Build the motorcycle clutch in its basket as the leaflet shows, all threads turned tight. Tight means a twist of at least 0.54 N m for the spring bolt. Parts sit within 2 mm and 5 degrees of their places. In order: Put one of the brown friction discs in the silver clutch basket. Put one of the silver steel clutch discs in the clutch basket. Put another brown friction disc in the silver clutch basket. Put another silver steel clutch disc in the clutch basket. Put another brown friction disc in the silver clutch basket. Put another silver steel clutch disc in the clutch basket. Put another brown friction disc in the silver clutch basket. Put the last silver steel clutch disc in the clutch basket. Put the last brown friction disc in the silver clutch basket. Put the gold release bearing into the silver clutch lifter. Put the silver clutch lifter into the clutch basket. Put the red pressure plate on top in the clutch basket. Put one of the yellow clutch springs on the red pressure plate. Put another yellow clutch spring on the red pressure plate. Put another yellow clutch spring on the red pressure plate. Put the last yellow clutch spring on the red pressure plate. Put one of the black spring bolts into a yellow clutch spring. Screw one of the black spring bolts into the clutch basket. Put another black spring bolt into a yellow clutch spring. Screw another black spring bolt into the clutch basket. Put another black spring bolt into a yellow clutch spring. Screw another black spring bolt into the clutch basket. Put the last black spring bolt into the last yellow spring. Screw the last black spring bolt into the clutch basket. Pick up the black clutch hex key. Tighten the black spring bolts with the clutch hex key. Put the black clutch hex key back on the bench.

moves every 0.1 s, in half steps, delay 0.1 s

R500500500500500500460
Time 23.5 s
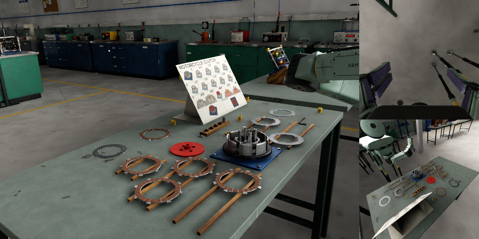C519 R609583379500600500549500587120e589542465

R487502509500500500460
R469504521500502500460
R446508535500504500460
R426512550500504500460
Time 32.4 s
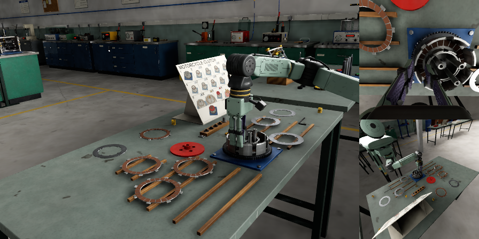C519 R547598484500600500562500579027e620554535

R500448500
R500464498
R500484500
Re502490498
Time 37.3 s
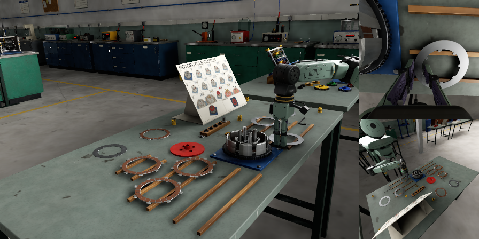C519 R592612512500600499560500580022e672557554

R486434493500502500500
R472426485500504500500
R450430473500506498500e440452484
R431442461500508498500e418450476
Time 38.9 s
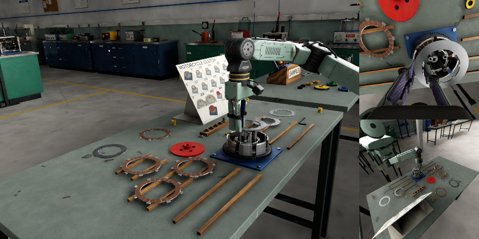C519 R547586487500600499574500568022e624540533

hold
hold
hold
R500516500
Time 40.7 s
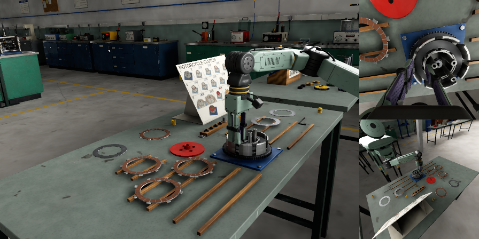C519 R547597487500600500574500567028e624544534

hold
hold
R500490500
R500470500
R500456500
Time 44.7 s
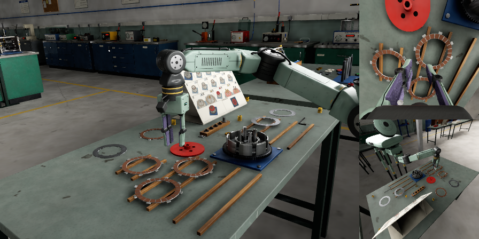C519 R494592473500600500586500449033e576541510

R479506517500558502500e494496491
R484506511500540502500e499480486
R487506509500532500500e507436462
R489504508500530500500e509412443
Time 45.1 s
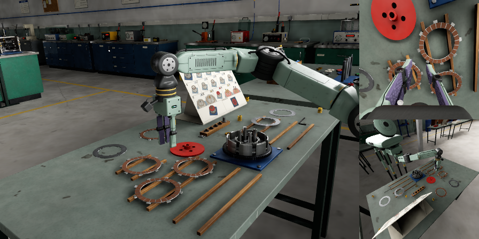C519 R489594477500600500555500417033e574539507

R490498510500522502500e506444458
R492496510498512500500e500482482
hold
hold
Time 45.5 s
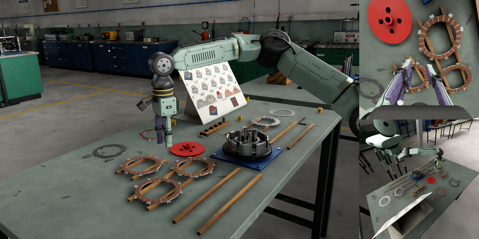C519 R487594479501600499540499409033e575527498

hold
hold
R496504478500474500500e491522508
R493504455500446502500e479546517
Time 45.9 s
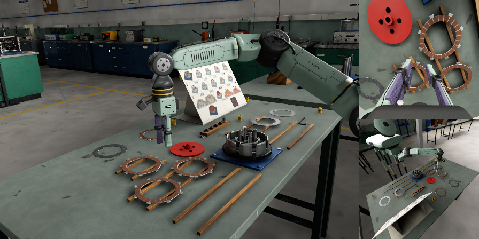C519 R487594479501600499540499408033e575527498

R490506439500426502500e468564515
R489506435500418500500e465562501
R488506429500414500500
R488504429500414502500
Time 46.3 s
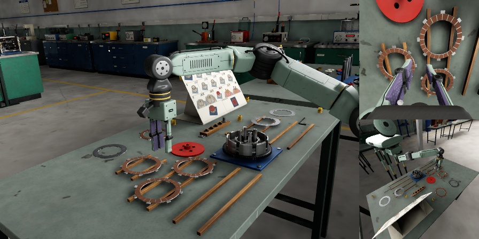C519 R485595467500600499580499440033e569539501

R487504427500412502500
R487506427500412500500e472514461
R488506429500412500500e473512459
R488504431500414502500e473514459
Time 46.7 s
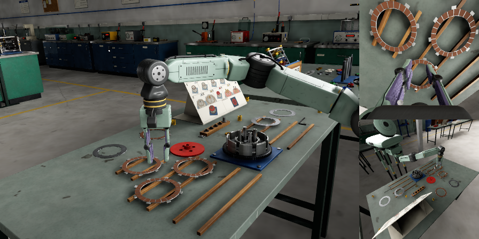C519 R482596452500600499600500502033e562543493

R488506429500414502500e472516455
R488506429500414500500e474514450
R490506429500412500500e476514450
R490504429500414500500e477514446
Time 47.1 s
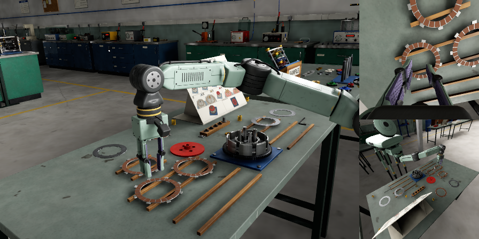C519 R479597436500600500578500562033e556547483

R490504439500426502500e482512453
R491504455500444502500e489508464
R495502476500468500500
hold
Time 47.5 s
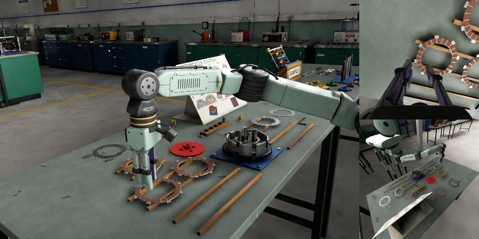C519 R477598423500600500534500594033e552549473

hold
hold
hold
hold
hold
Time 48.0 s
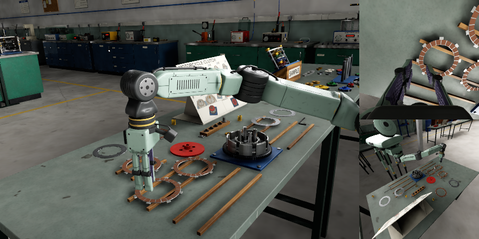C519 R477598422500600500529500596033e552549472

R500518502
R500538502500502500500
R500550502
R500550502
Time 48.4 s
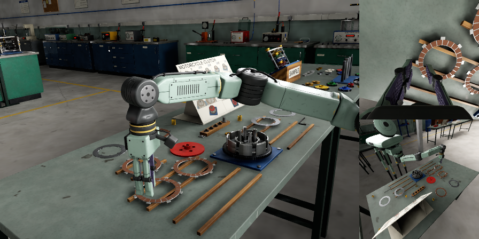C519 R477605423500600500530500595033e551553474

R500540502
R500530500
R502516500
hold
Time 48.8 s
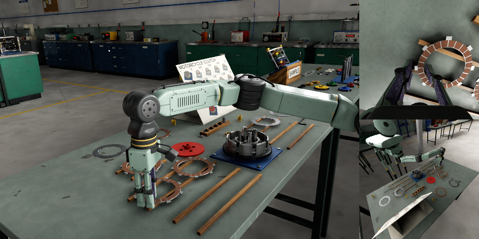C519 R477611423500600499530500595033e551556475

R500504500500500500479
hold
hold
hold
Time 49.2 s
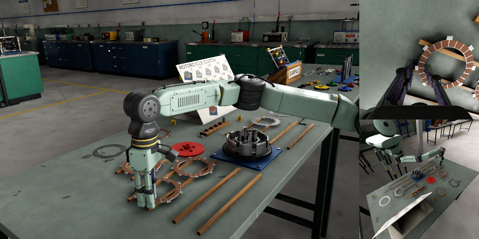C519 R477611423500600499530501595022e551556475

hold
hold
hold
hold
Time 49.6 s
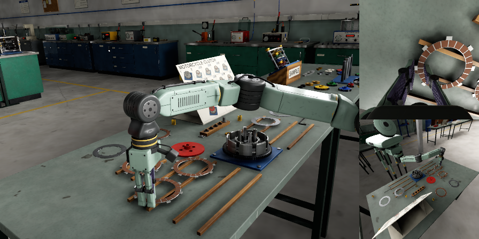C519 R477611423500600499530501595022e551556475

hold
hold
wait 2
R505482505e505480503
R513464514502502500500
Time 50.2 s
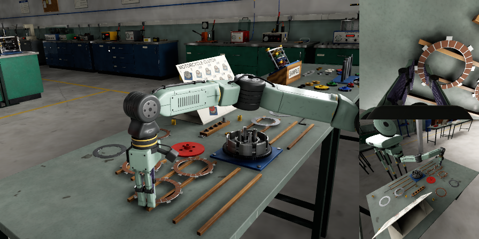C519 R478610423500600499530501595022e551555476

R537456533500506500500
R565464556500510500500
R580466572500512500500e553468601
R585464575500514498500e562466595
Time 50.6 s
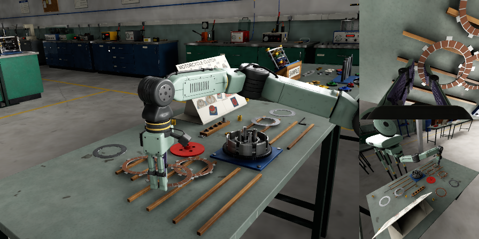C519 R487603432499600500536501593022e556550486

R587464574499514496500e569466588
R589464576499512496500
R589464576499512496500
R587466574500514498500e584476571
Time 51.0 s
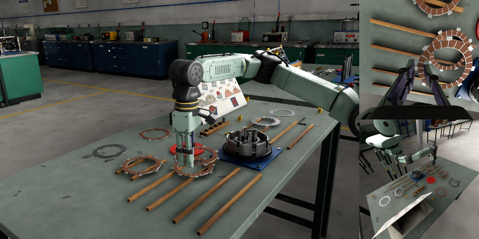C519 R506595448499600499544501590022e572543507

R589468578502514498500e591476567
R589470576501512496500e594480559
R589476578500514498500
R589482578500514498500
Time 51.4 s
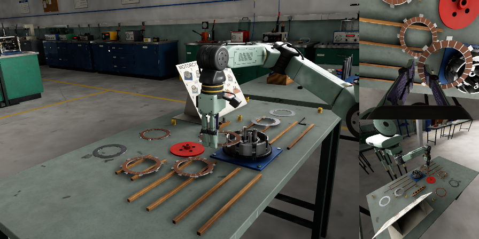C519 R526589465499600500553501585022e591538522

R584488573500512498500
R577492568499512496500e595502534
R562496555501510496500
R544496536502506498500
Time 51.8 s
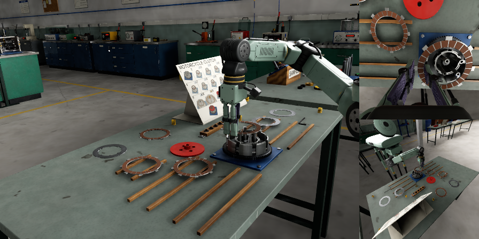C519 R544586482499600499562501579022e618539534

R522498518
hold
hold
hold
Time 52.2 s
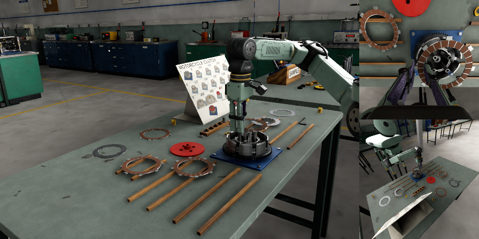C519 R547586484500600500562500578022e621540535

hold
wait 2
R500520502498500500500
R500540502
R500546502498498502500
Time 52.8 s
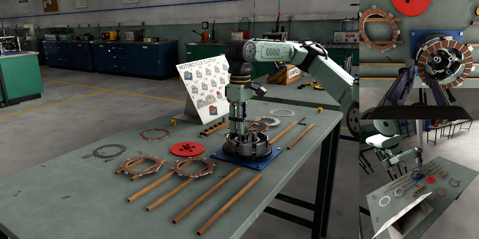C519 R547589484500600499562501578022e621540535

R500540502
R502532500e503510504
R500528500
R500516500
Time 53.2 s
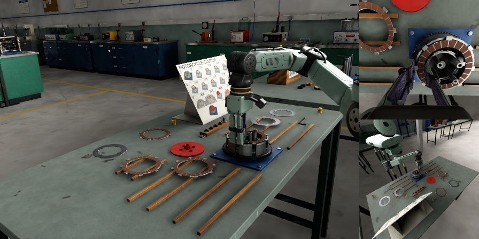C519 R547597484499600499562502579022e622545537

hold
hold
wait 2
R500500502500500498510
R500500502500500498505
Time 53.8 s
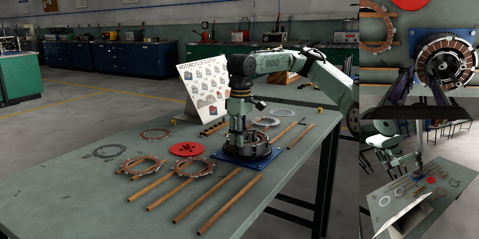C519 R547598484499600499562502579022e622546537

R500502502500500500500
hold
hold
hold
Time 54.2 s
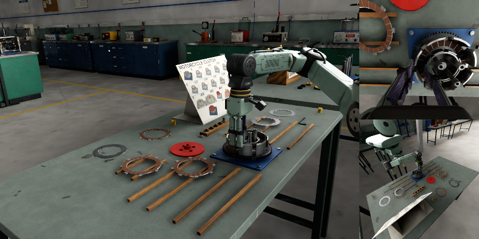C519 R547598484499600499562502579027e622546537

R500488500
R500464500
R500450500
R500450500
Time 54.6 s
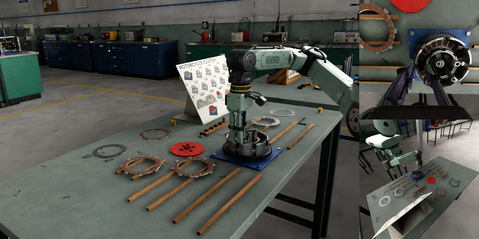C519 R547593484499600499562502579027e622544536

R500462498e500478492
hold
R500496500
hold
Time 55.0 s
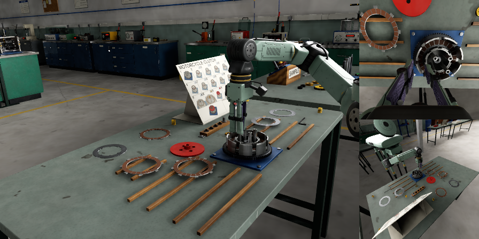C519 R547587484499600499562502579027e622540535

hold
hold
R510500518500500500505
R521500543500502500500
R532502567
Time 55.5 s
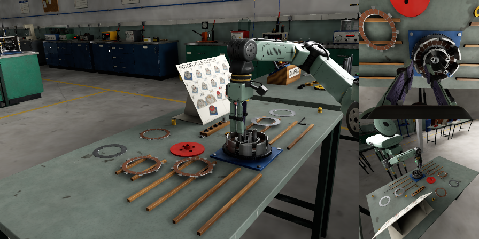C519 R549587487499600499562502578030e623541535

R540502584500502500500e572520512
R543502593502502500500
R547500601502504500500
R547504599e571520500
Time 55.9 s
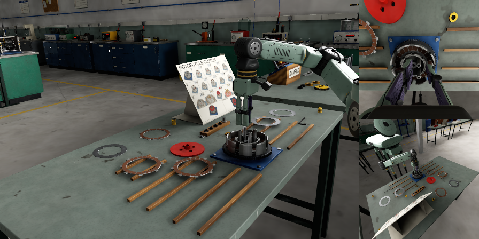C519 R559587508499600499564502577032e642548539

R547506601502502498500e575490487
R546508597502502498500e566488484
R547512599e557508490
R546518597502502500500e548520494
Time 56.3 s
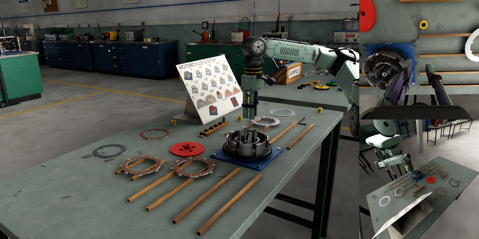C519 R569589530499600499565502576032e657548537

R547522599502504500500e547506488
R547524599502504500500e542494485
R544524595e531500490
R541524592502502500500e524512495
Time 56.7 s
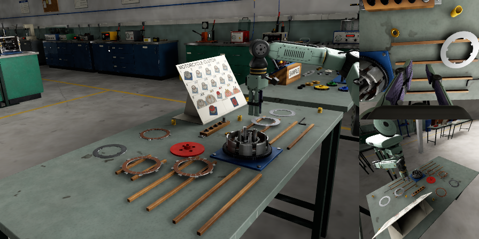C519 R578594549500600499566501575032e665549535

R537522582502502500500e516518499
R529514561502502500500e508514500
R521510543e506506499
R508506521e502502500
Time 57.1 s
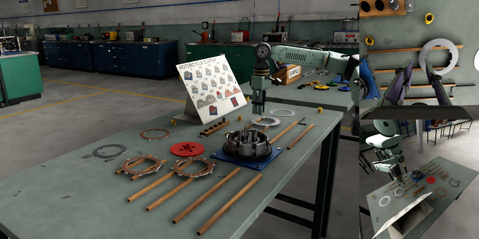C519 R586598566500600499568501574032e669553534

hold
hold
hold
hold
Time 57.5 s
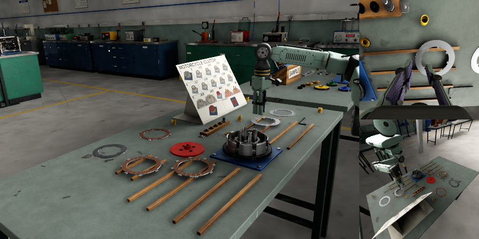C519 R586598567500600500567500574032e669553534

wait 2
R500518500
R500538500
R500550500
R500550498
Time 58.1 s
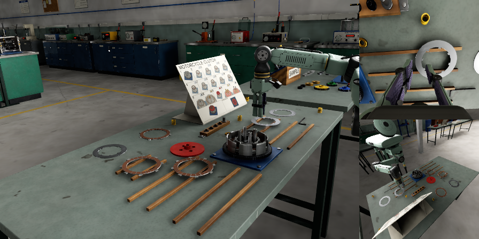C519 R586602567500600500568500574032e669555535

R500540498502502500500e504514501
R502530500e504504499
R500516500500500500500e502502500
Re502502500
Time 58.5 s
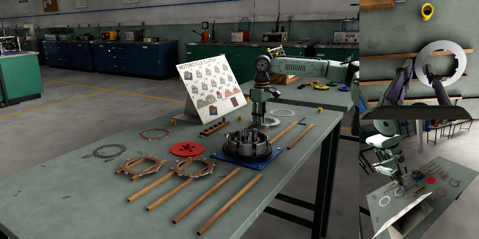C519 R586611566500600500568500573032e670559535

hold
R500498500500500500478
hold
R500500500
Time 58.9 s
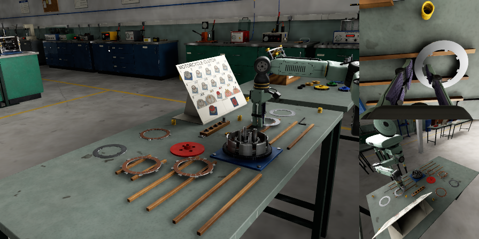C519 R586612566500600500568500573028e670559535

hold
hold
hold
hold
